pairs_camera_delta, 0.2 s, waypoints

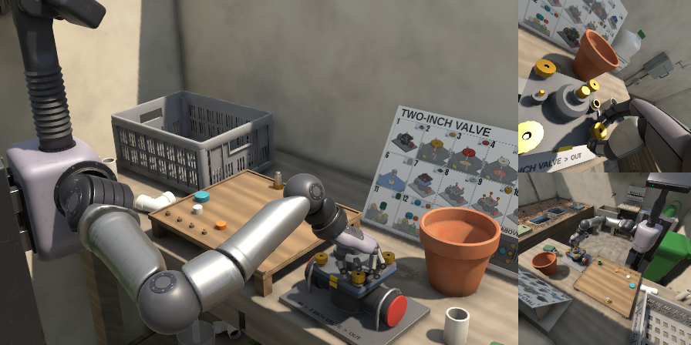R 180 186 1114, 4 90 43, 100 -3 -3, 28, tips 13 19 104, 20 59 105, 5 60 105, -8 34 55. Base. Camera 768, -4 -91 -42

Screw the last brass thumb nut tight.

position x=+0 y=+0 z=+0 rotation rx=+0.3 ry=+6.1 rz=+2.9 grip=-9 thumb thumb_x=+0 thumb_y=+4 thumb_z=+0 index index_x=+0 index_y=-3 index_z=+0 middle middle_x=+0 middle_y=-4 middle_z=+0 ring ring_x=+0 ring_y=+0 ring_z=+0 | base forward=+0 left=+0 turn_left=+0.0
